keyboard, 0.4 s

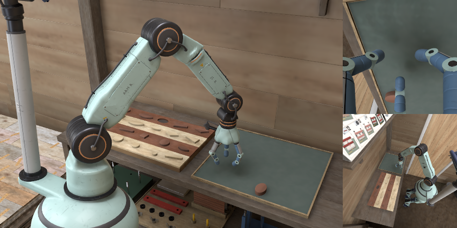R 182 829 1162, 0 100 1, 93 0 37, 55, tips 0 -36 146, 31 18 147, -30 18 147. Base. Camera 904, -1 48 88, 100 3 0

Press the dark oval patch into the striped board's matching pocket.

> d69 s69 q2
